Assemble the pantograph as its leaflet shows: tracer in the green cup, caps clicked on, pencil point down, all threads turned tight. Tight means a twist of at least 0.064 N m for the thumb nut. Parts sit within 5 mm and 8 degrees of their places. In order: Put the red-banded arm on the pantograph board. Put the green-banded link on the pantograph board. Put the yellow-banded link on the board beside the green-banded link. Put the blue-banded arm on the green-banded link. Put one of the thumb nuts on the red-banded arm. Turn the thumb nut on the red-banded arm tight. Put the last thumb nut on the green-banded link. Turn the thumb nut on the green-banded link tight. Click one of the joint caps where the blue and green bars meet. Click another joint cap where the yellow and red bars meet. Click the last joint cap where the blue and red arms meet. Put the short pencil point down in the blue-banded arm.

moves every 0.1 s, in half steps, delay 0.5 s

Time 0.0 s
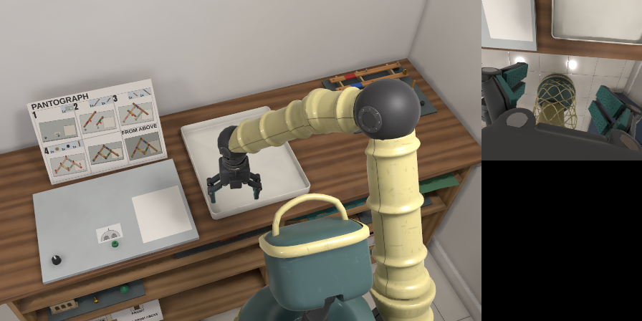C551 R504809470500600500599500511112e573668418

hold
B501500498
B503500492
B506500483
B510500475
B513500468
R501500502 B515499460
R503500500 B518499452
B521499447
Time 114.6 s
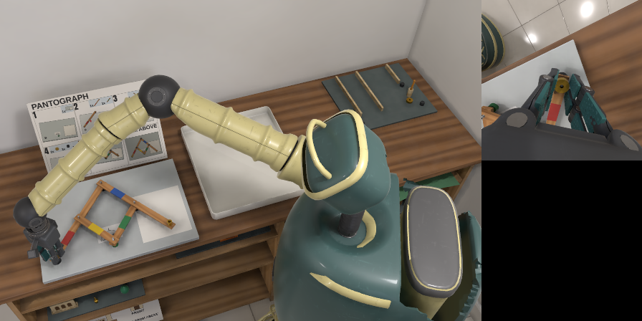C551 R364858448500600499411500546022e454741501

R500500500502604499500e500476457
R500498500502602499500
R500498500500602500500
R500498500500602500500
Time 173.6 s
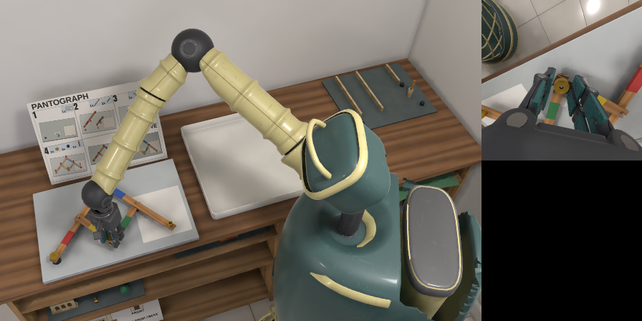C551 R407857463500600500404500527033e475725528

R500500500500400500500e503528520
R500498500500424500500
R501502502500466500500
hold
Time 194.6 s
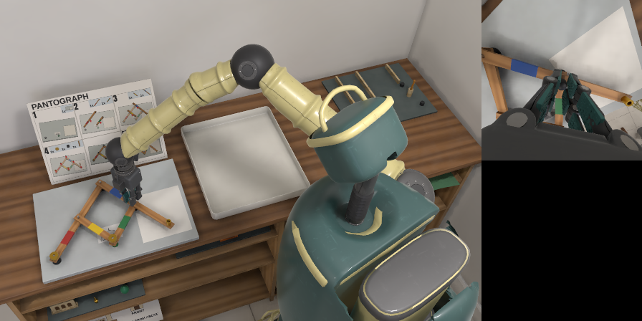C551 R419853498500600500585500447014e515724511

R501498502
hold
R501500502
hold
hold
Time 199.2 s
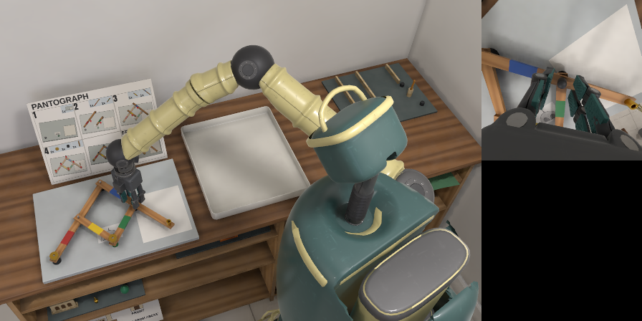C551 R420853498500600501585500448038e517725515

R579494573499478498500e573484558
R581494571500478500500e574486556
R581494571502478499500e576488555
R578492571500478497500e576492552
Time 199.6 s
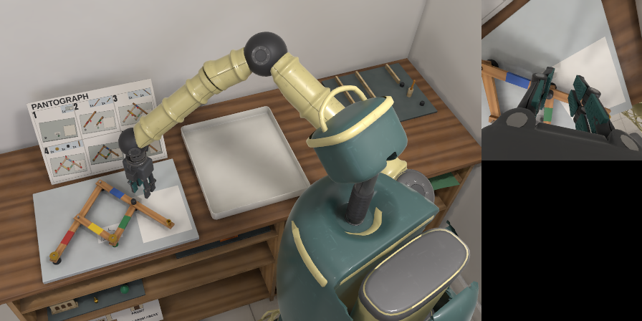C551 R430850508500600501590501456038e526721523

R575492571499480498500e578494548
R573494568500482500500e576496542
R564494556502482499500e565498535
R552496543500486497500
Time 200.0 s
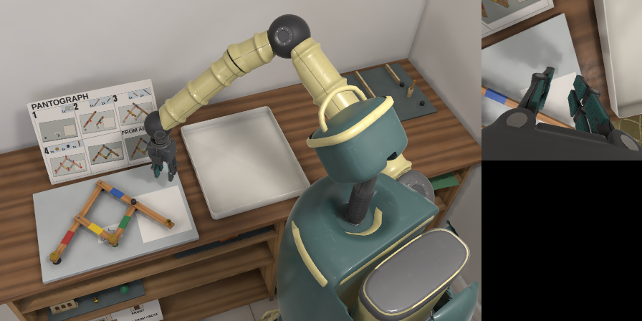C551 R450848525499600500597501474038e546716539

R536496533499490498500
R526498523500492500500
R517498515502496499500
R509498508502498499500
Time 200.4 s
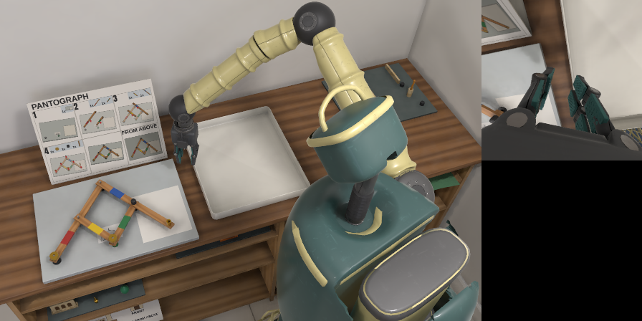C551 R464847539499600500599501488038e559715547

hold
R501500502
hold
hold
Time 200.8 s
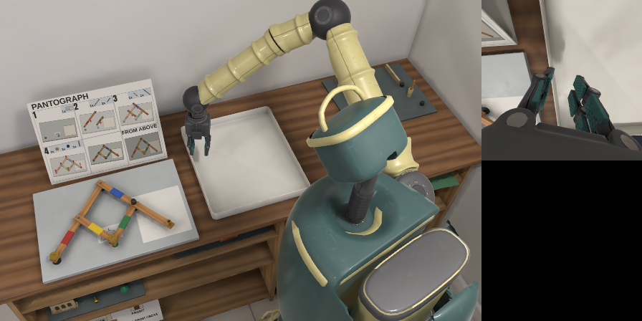C551 R474846547499600500600501497038e569714552

hold
hold
R499500498
hold
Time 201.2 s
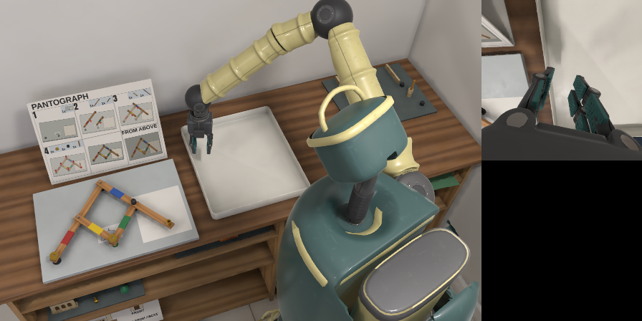C551 R475846548500600500600500498038e570714552

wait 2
R499500498 B500500495
B500500484
B500500468
R504498502 B500500453
B500500442
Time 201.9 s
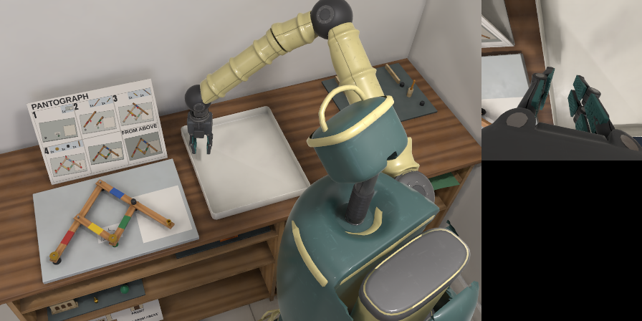C551 R474846548500600500600500497038e570714552

R503498500 B500500436
B500500433
B500500436
B500500443
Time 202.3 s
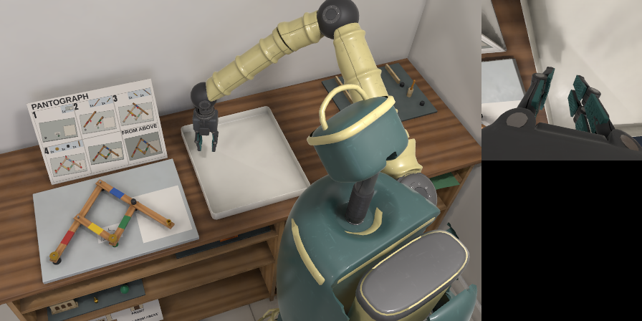C551 R482846553500600501600500492038e577714552

B500500455
B500500470
R496500498 B500500487
R493500498
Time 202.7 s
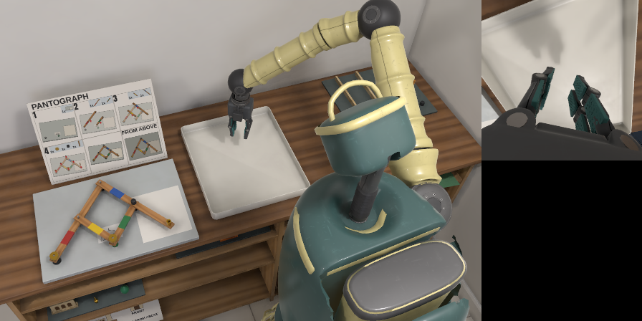C551 R517846570500600500596500471038e613714548

Re501506504
hold
R503500500
hold
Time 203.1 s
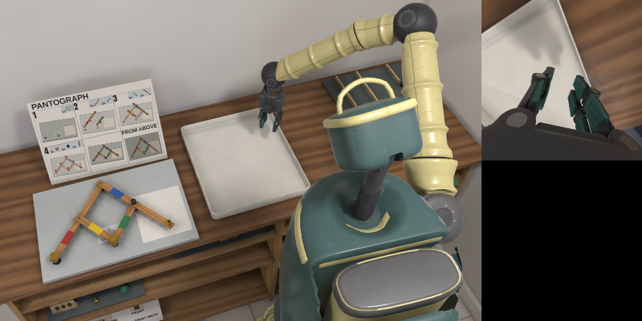C551 R538846577500600500592500460038e627714544

hold
hold
hold
R509500505500498500500
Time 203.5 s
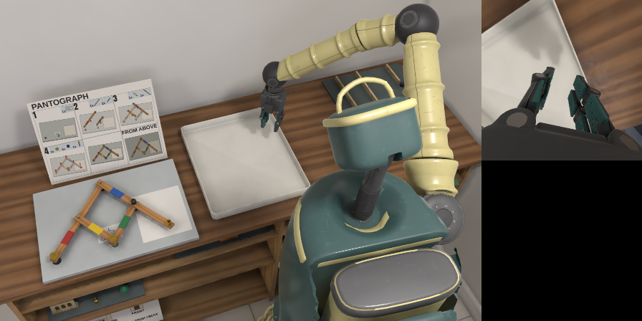C551 R537846576500600500592500460038e627715545

R523500513500494500500
R546502523500490500500
R565502535500486500500e562512505
R580502544500484500500e578518505
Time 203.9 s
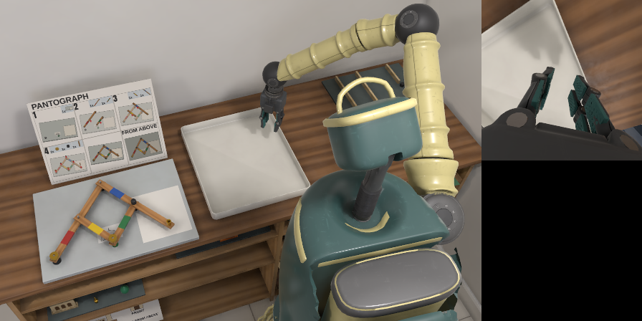C551 R537846576500600500592500460038e627715545

R588504548500482500500e581520503
R592504550500480500500e583520499
R594502549500480500500e580522496
R594502549500480500500e576522494
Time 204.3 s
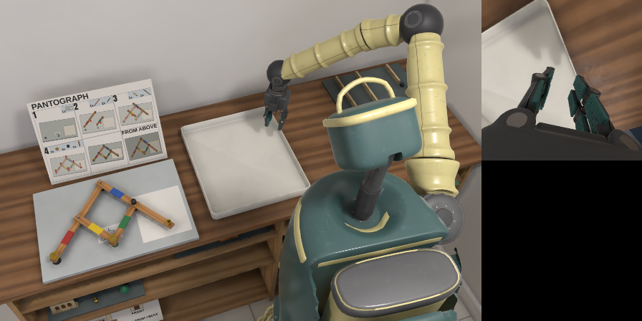C551 R544846580500600501594500466038e636716545

R592504550500480497500e571524493
R592504550500480497500e568524493
R589502550500480500500e565524490
R591502548500480500500e563524489
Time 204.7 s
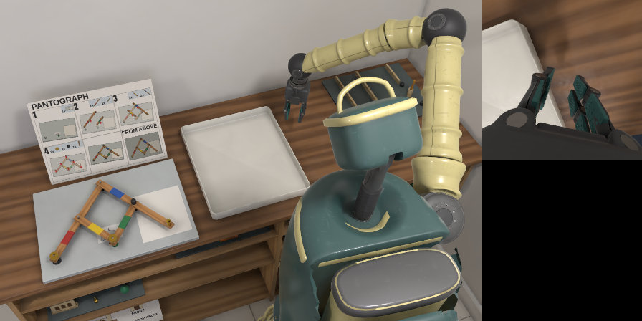C551 R561847590499600500597501477038e650720546

R592502550502480499500e560526489
R592502550502480499500e554526488
R592504550502480499500e551528488
R592504550500482500500e547528489
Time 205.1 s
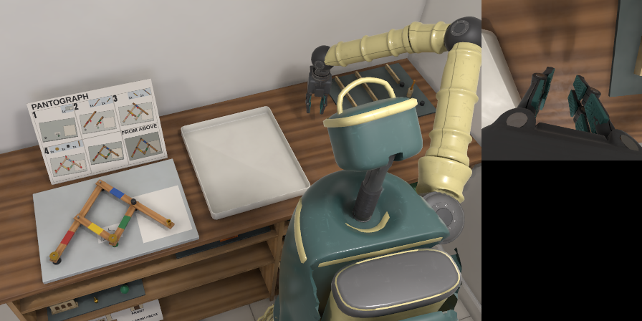C551 R582847601500600500600500493038e666725544

R591502548500482500500e543528490
R591502548502480499500e538528491
R591502548500480497500e534528491
R592502550502480499500e531530494
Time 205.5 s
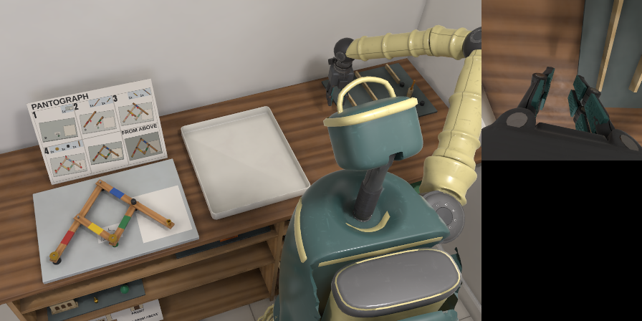C551 R602848612499600500600501509038e680731541

R591502551502480499500e525524493
R591502548502480499500e522526496
R591502548502480499500e519528498
R592502550502480499500e516532501
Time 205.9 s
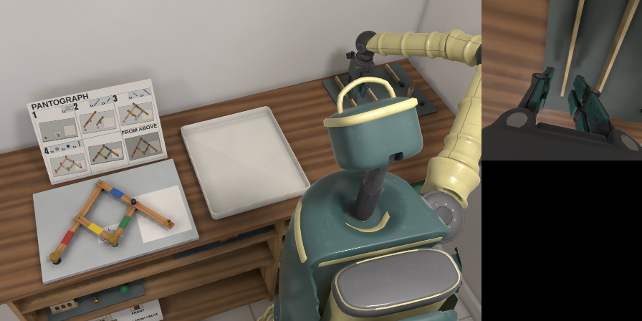C551 R626849624499600500597501525038e692739538

R589504550502480499500e509534505
R588506548502482499500
R583510545502482499500
R569516537502484499500
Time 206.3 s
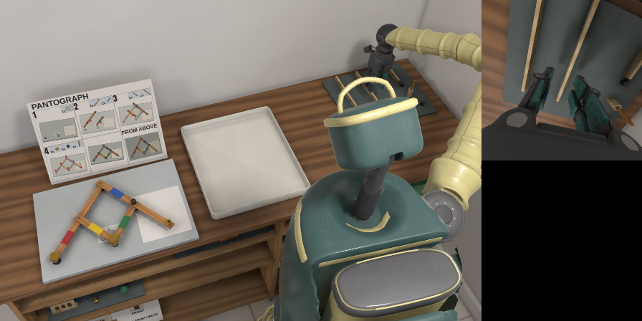C551 R646850635499600500592501540038e698745537

R553524529500488497500
R532528518
R516526511502496499500
R506518505
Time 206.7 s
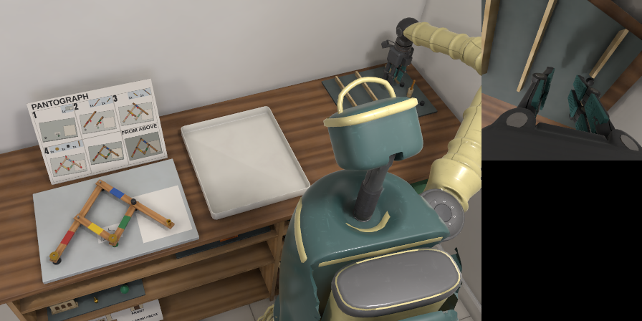C551 R666851646499600500585501553038e699753538

R504510502e503512500
hold
hold
R497498500
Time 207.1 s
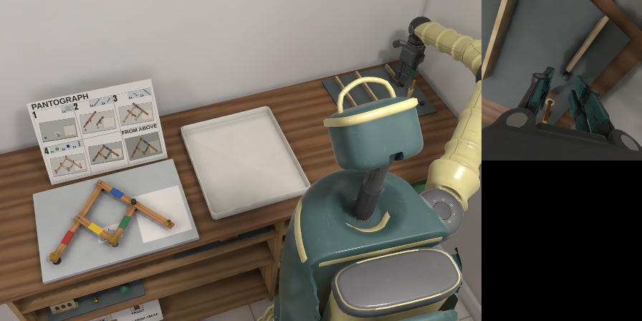C551 R677856652500600499580501560038e697757541

hold
hold
hold
hold
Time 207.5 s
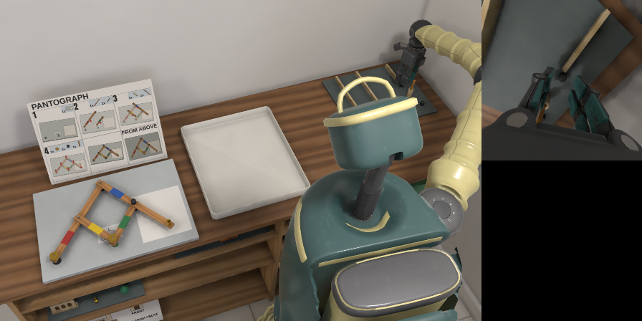C551 R678859653500600500580500561038e697760541

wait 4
R498508501
R497518502
R497526502
R498526501
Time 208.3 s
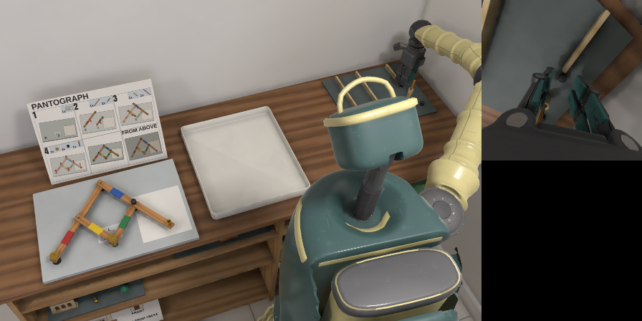C551 R678859653500600500580500561038e697760541

R500518500
R499508498
R499502498
hold
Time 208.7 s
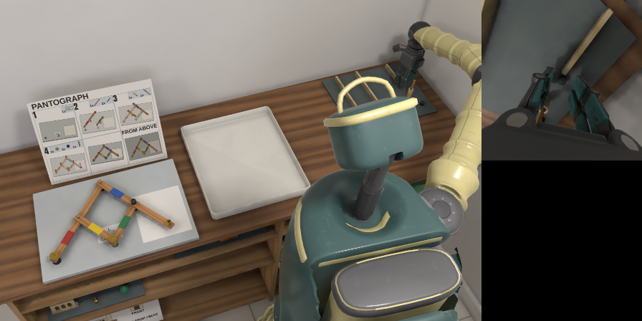C551 R678863653500600500580500561038e696762542

R497498500500500500471
hold
hold
hold
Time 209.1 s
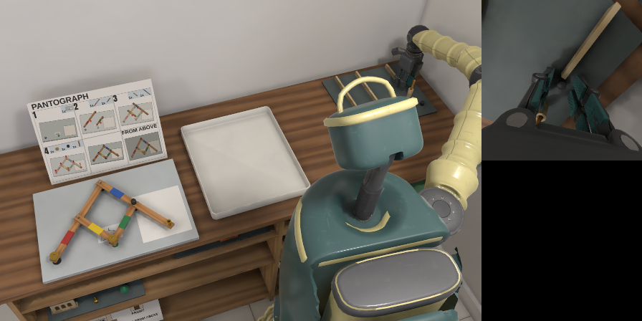C551 R678866653500600500580500560038e695763543

hold
R500500500500500500494
hold
hold
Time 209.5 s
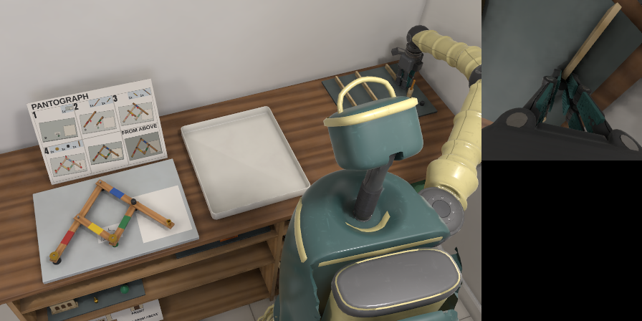C551 R678866653500600500580500561014e695763543

R499486498
R498468497
R494444495502502499500
R486426488500506500500e516462482
R464432473500516500500e521458478
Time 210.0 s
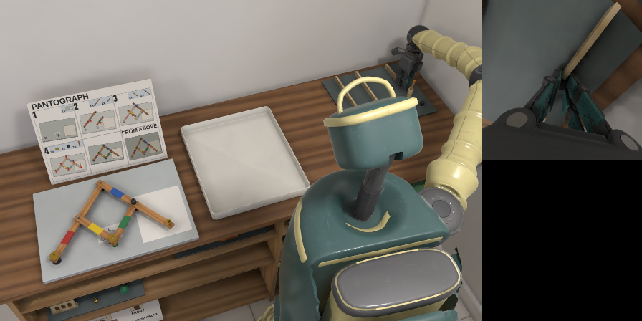C551 R678866653500600500580500560014e695764543

R443452456500526500500
R429472444498532501500
R421484440498534501500
R419492439497536500500e503466488
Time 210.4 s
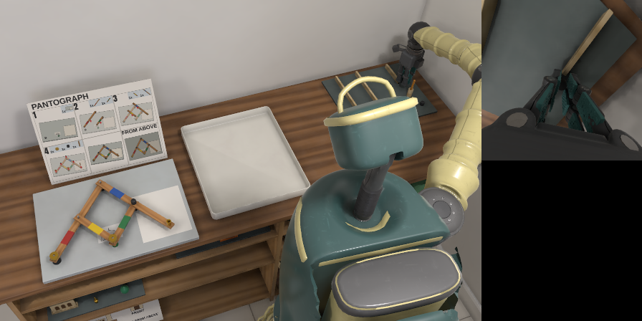C551 R677859653500600500580500560014e696759541

R418496437497536500500e500470490
R418496437498536501500e495466491
R416494438498538501500e489464493
R416494438498538501500e485466497
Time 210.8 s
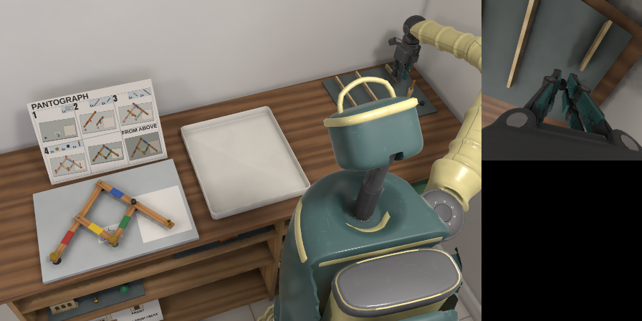C551 R664848643500600501591500542014e701746535

R416494438498536501500e483468498
R418494437498536501500e477466500
R419494439498536501500e473464501
R419494439498536501500e470466503
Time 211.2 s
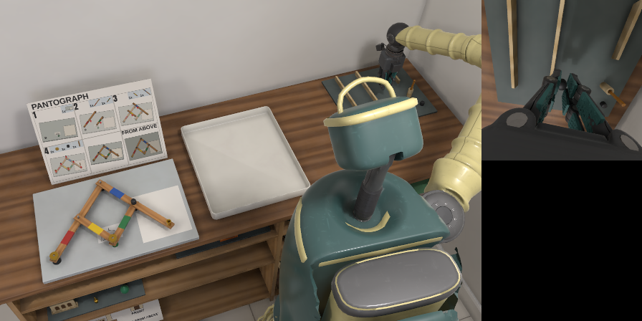C551 R646847629500600501599499516014e700739533

R419494439498536501500e464464505
R426496444498532501500e464468505
R435496452500528500500e466472506
R446496461500524500500e471478505
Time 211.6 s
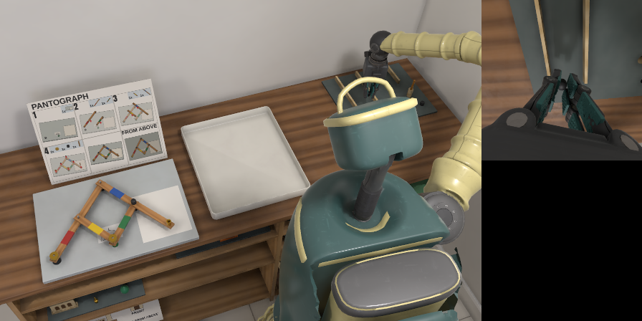C551 R628846616500600501599500487014e695731533

R457496468498520501500
R468498475498514501500
R479498483500510500500
R486498488500506500500
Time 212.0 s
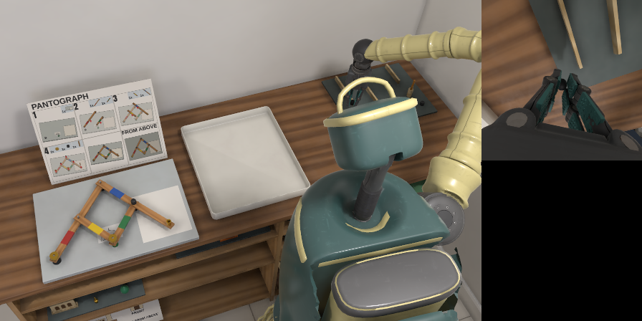C551 R612845603500600500593500462014e687724534

R489498493500504500500
hold
hold
hold
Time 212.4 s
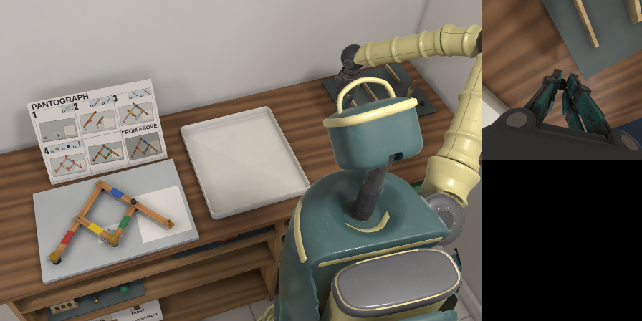C551 R604844597500600500587500451014e683720535

B500500502
B500500508
B500500517
B500500526
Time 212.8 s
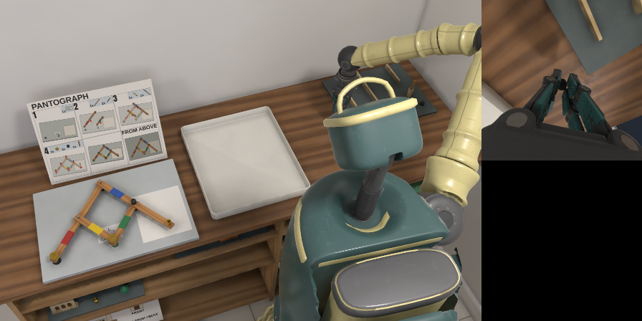C551 R601844595500600500585500448014e681719535

R497500500 B500500534
R497500500 B500500542
R497500500 B500500550
B500500557
R496500498 B500500563
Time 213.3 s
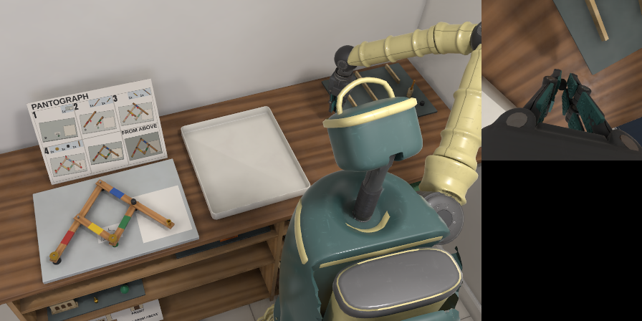C551 R595844596500600500587500451014e674719540

B500500568
B500500573
R499498498 B500500577
B500500579
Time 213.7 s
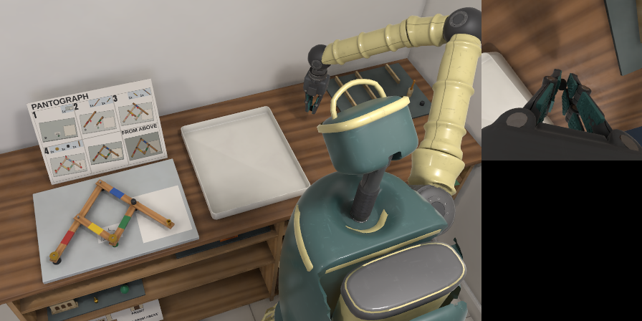C551 R572844597500600500592500461014e659719549

B500500580
B500500580
B500500580
B500500579
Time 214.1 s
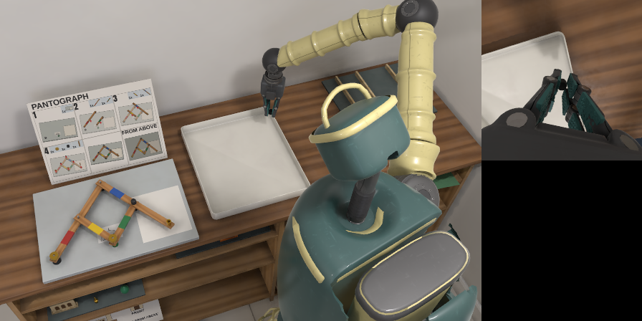C551 R526844589500600500599500484014e617719565

B500500576
B500500572
B500500567
B500500562
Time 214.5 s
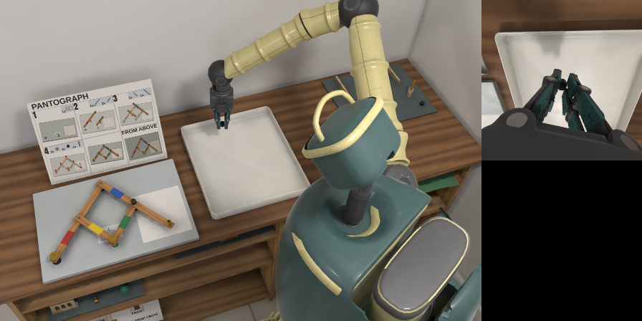C551 R481844570500600500600500509014e576719569

B500500556
B500500550
R501498502498500501500 B500500542
B500500534
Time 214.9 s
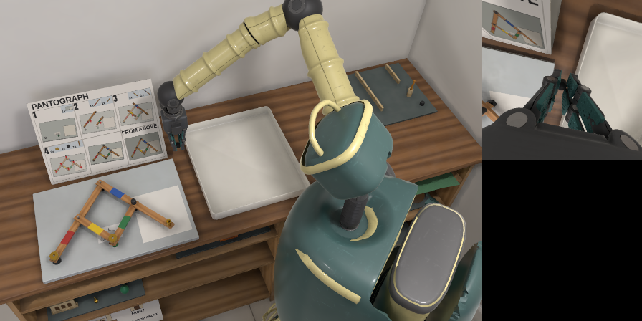C551 R446844544500600500595500531014e539719564

B500500525
R503500500 B500500516
R504500502 B500500507
hold
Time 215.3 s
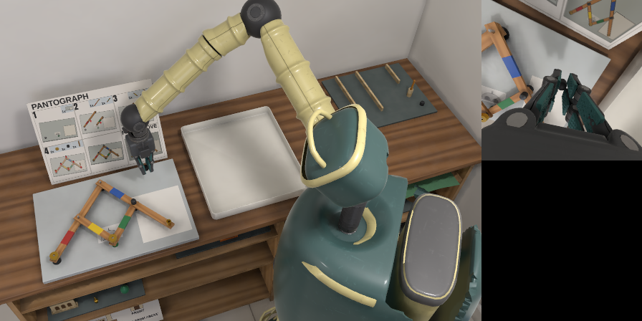C551 R426844522500600501589500545014e519719558

hold
hold
hold
R491500495500496500500
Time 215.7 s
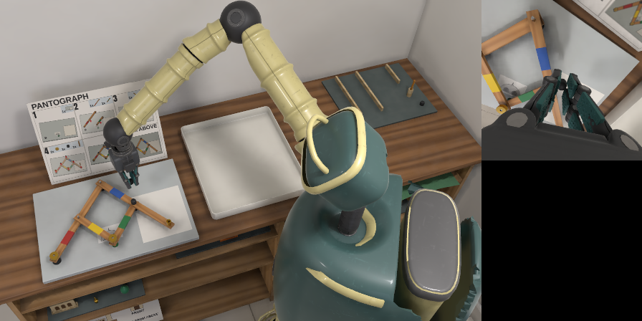C551 R417844509500600500585500552014e507719553

R479502489500492500500
R460504478500486500500
R440504468500480500500
R422506459501472502500e437530465
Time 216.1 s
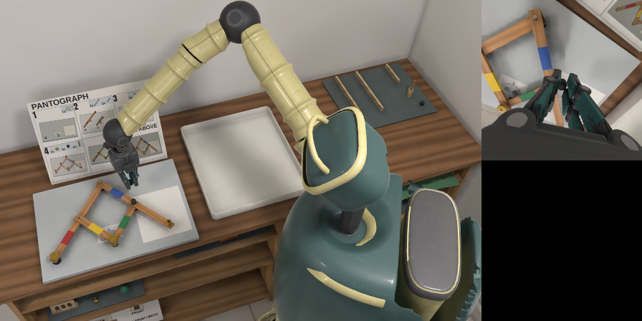C551 R417844509500600500585500552014e507719553

R410510453501466502500e430540458
R404510451501466502500e426542451
R404508451501466502500e429542448
R410508453500468503500e435540449
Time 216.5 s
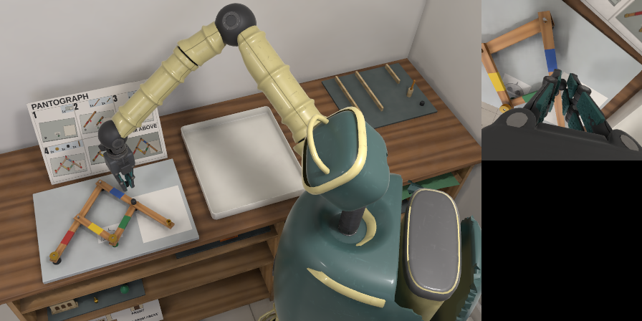C551 R412845507500600500582500558014e503721550

R420508456500470503500e442540451
R433508463500474503500e452536458
R447508471501480502500e463530465
R461506479501486502500
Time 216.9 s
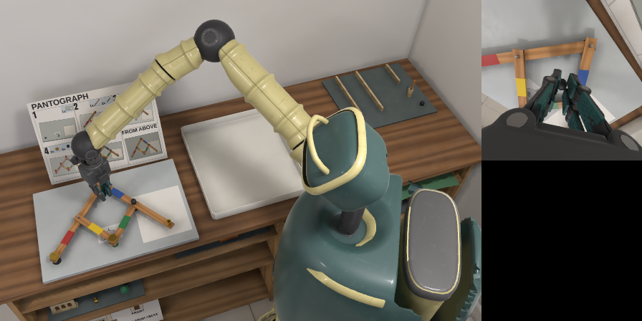C551 R393847497501600500566500575014e487729541

R475506487500492503500
R487508493500494503500
R493508498
hold
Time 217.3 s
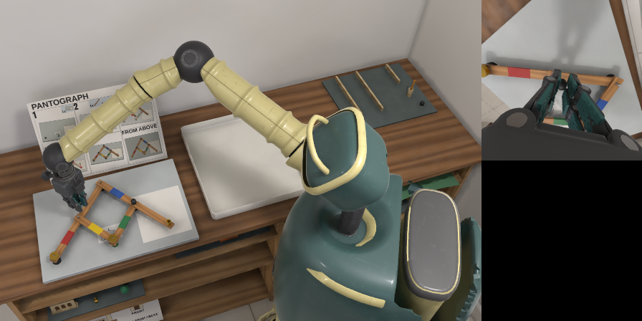C551 R374849487501600500546500589014e472739529

hold
hold
hold
R501500502
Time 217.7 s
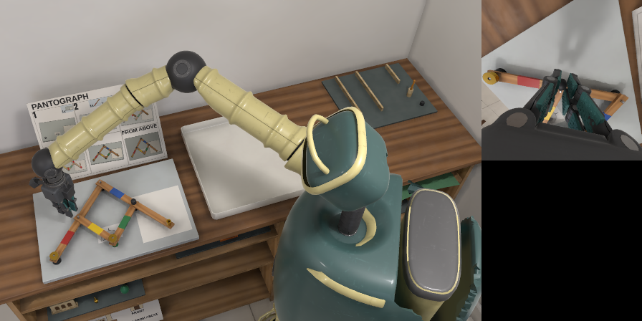C551 R369851485499600500540500592014e470742526

hold
hold
hold
hold
hold
